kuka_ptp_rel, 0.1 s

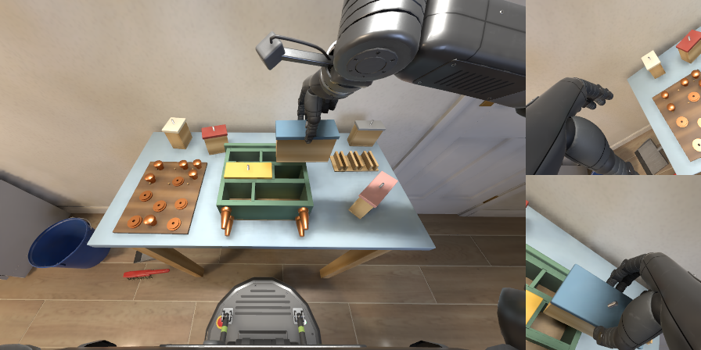R joints 117 37 -81 119 77 -96 82, 451 -95 226, 1 0 -100, 100 -3 1, 53, tips 15 11 124, 24 79 125, 7 79 125, -10 43 56, -22 42 51. L joints 37 110 16 107 112 -91 22, 329 419 367, 0 0 -100, -100 0 0, 96, tips 15 12 123, 21 -106 124, 4 -106 125, -13 -107 122, -28 -104 102. Torso joints 212. Base. Head 0 46. Camera 132 1 469, 60 0 -80, 0 -100 0

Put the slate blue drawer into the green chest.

R: PTP_REL {A1 1.78, A2 -2.13, A3 -0.01, A4 2.02, A5 2.12, A6 -0.84, A7 4.18}
R: GRIP(37.6)
L: PTP_REL {A1 -0.02, A2 0.11, A3 0.11, A4 -0.11, A5 0.11, A6 -0.03, A7 -0.05}
